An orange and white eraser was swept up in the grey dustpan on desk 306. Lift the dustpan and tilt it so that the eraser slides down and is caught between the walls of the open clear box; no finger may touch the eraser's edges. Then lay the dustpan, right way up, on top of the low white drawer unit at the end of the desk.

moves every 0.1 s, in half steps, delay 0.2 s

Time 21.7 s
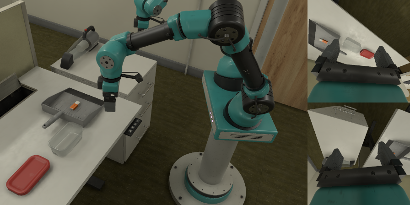C541 R502687590500600500500500400094 L477683454500600500501500400094

hold
L490508510
L479520527500498500500
L465536544500492500500
L453548558500486500500
L448554561500480500500
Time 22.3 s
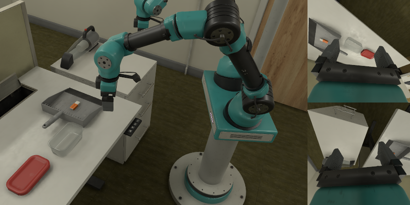C541 R502687590500600500500500400094 L474686458500600500503500400094

L450554562500472500500
L453554558500466500500
L459550549499466502500
L466544542501466503500
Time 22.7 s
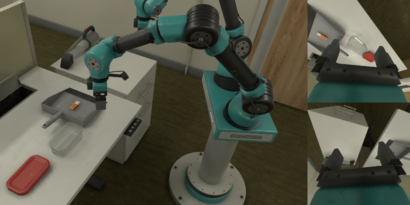C541 R502687590500600500500500400094 L463698472501600500521500402094

L468542539502464501500
L473538532500464500500
L474538531500466500500
L475536529500466500500
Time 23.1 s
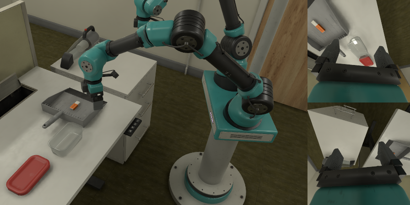C541 R502687590500600500500500400094 L455708481500600500546500411094

L479536527500466500500
L480538525500464500500
L481538524499466502500
L481542524501466503500
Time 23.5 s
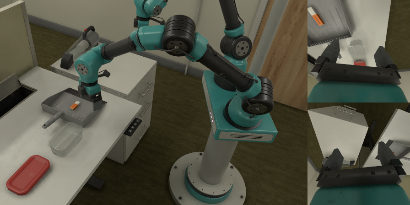C541 R502687590500600500500500400094 L450716487501600500568500427094

L482544522502466501500
L485550519500468500500
L486554517500472500500
L489550512500482500500
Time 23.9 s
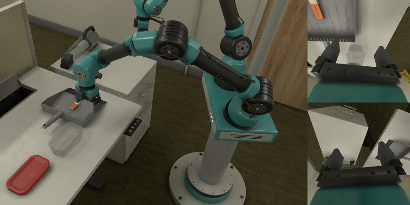C541 R502687590500600500500500400094 L446726492500600500585500448094

L495544507500492500500
L499528502
hold
hold
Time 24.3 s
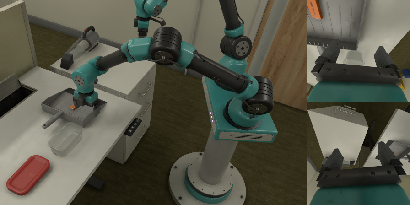C541 R502687590500600500500500400094 L444736494500600500591500458094

hold
L499504502500500500460
L499524504500500500460
L503548507500500500460
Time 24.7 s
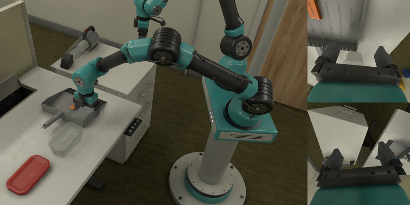C541 R502687590500600500500500400094 L444737494500600500591500458093

L502558504500500500460
L501554503500500500460
L500540500500500500460
L500524500500500500460
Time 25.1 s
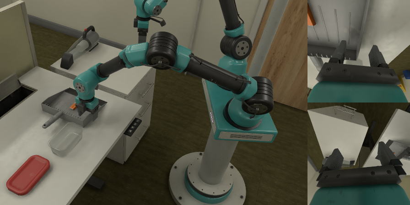C541 R502687590500600500500500400094 L444747495500600500591500458058

L500510500500500500460
L500504500500500500465
hold
hold
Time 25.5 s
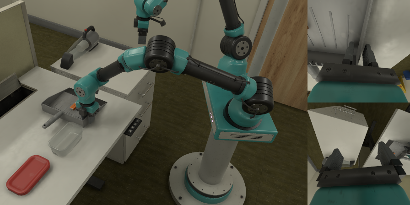C541 R502687590500600500500500400094 L444752495500600500591500458022

hold
hold
hold
L500494500
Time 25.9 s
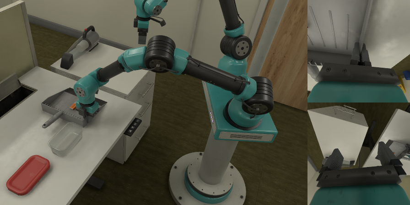C541 R502687590500600500500500400094 L444752495500600500591500458003

L500474500
L498448499
L497422491
L497410473
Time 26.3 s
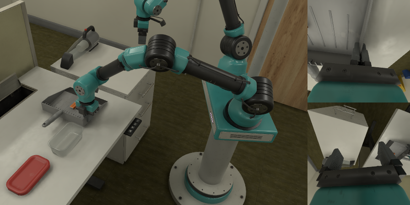C541 R502687590500600500500500400094 L444748495501600499591499458003

L494426442
L489452414
L488480402
L487492396
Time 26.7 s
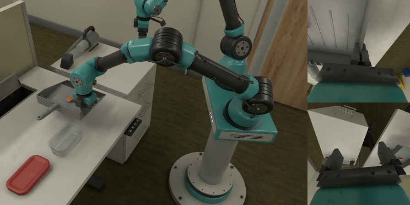C541 R502687590500600500500500400094 L443732486501600499591499458003

L485498398
L487498396
L488500394
L488498394501500503500
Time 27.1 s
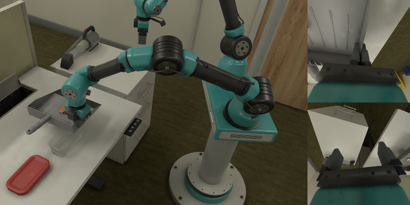C541 R502687590500600500500500400094 L441730463501600500591499458003

L485494398499500504500
L485492398497500505500
L488488397494500505500
L487484396491500506500
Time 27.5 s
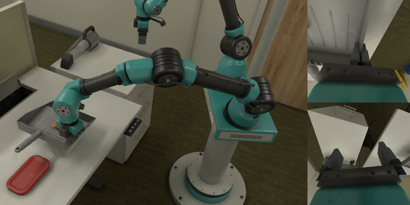C541 R502687590500600500500500400094 L438730440500600499591499458003

L487482396490498508500
L487482399487498508500
L488484404487500508500
L488490419488502506500
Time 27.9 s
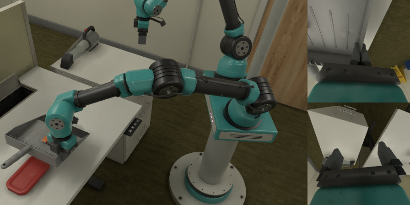C541 R502687590500600500500500400094 L435727417497600491591499459003

L490494437490500508500
L492494458493500507500
L496496481
L498498496
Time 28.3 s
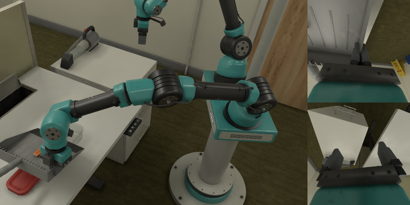C541 R502687590500600500500500400094 L433725400493598482591499459003

hold
hold
L501482506493500507500
L505466511481500514500
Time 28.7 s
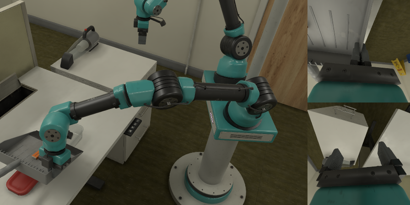C541 R502687590500600500500500400094 L433724398492598481591499458003

L507452517474500516500
L510452521470500516500
L512450528469500517500
L513454531470502516500
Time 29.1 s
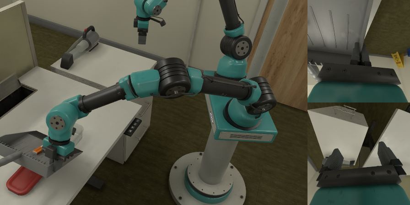C541 R502687590500600500500500400094 L434717401484592464591499459003

L514456532469502517500
L515458535469500517500
L516460537469500517500
L516464537469502517500
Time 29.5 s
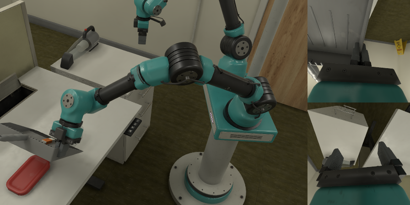C541 R502687590500600500500500400094 L438707408474578442591500459003

L519468540469502517500
L519470542469500517500
L519474542469500517500
L520478545467500516500
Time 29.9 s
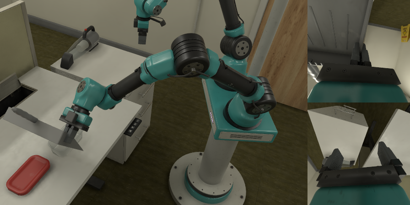C541 R502687590500600500500500400094 L442699417465557425591500458003

L522482549467500516500
L522486549467500516500
L522488549467500516500
L520492548469498517500
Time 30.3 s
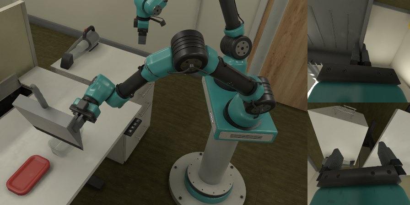C541 R502687590500600500500500400094 L446695427460532414591500458003

L519496540474498513500
L516500530479500510500
L509500516488500506500
hold
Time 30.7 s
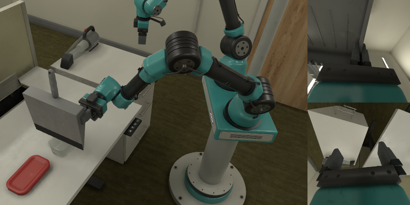C541 R502687590500600500500500400094 L451693437458507409591500458003

hold
hold
L500498500
hold
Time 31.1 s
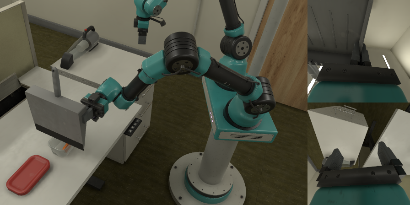C541 R502687590500600500500500400094 L451694438458504409591500458003

hold
R500482510 L502492511508500498500
R501460520 L505482525516500494500
R500440532 L510478548525500493500
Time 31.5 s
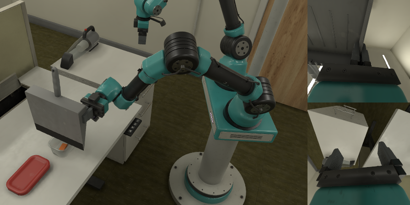C541 R502686590500600500500500400094 L451694438458505409591500458003

R497426537 L515486566531500490500
R499418540 L520492584533500487500
R498422538 L519504586533500487500
R499422540 L520512594535500488500
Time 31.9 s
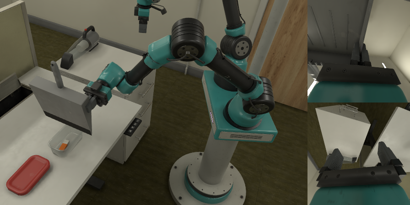C541 R502672597499600500500500400094 L454690450460526412591500458003

R500422539 L522516595535500488500
R500420539 L521520600533500487500
R500422539 L523524601533500487500
R499432536 L522528602532500488500
